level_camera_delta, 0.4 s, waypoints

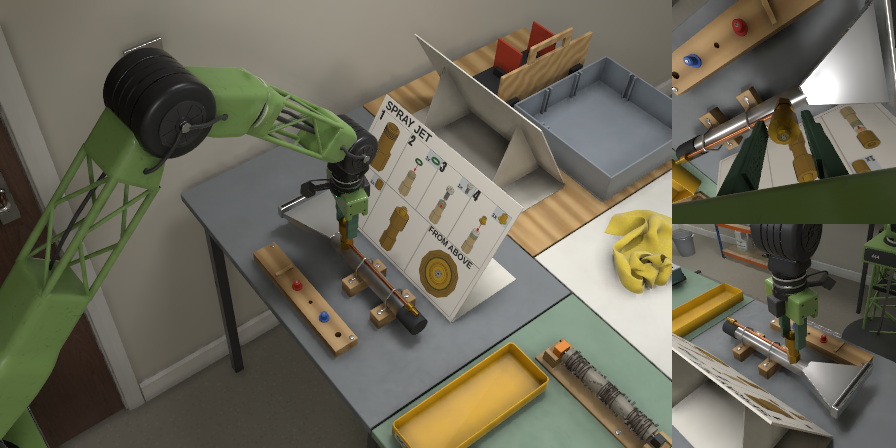R 17 1286 1100, 0 100 0, -37 0 93, 43. Base. Camera 2232, 0 76 65, 100 0 0

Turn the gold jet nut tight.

R500500500500495500460
